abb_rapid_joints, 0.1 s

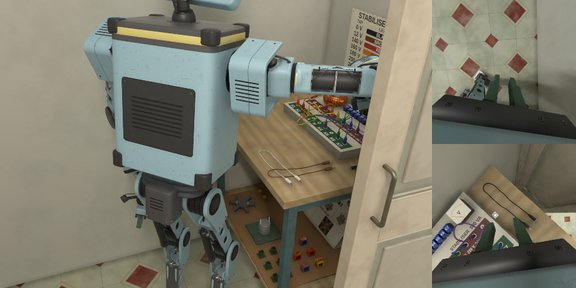R joints 108 80 -114 106 -114 81 -69, 389 -545 972, 6 -36 -93, -98 -18 0, 40. L joints 31 25 -123 62 29 -41 33, 34 288 474, -15 21 -97, 88 47 -4, 20. Torso joints 508. Base. Camera -1015 -618 1682, 77 38 -52, 44 -90 -2
T_ROB_R: MoveAbsJ [107.6,79.9,-113.7,106.2,-113.9,81.2,-69.4], vmax, fine, tool0;
T_ROB_R: g_MoveTo 39.6;
T_ROB_L: MoveAbsJ [30.9,24.8,-123.4,62.4,29.3,-40.7,33.3], vmax, fine, tool0;
T_ROB_L: g_MoveTo 20.3;
Set_torso [508.5];
Set_base [0.0,0.0,0.0];

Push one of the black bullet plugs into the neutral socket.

T_ROB_R: MoveAbsJ [107.8,82.0,-112.6,104.9,-108.0,78.9,-77.4], vmax, fine, tool0;
T_ROB_L: MoveAbsJ [30.9,24.8,-123.4,62.3,29.4,-40.8,33.2], vmax, fine, tool0;
Set_base [0.1,0.1,0.0];
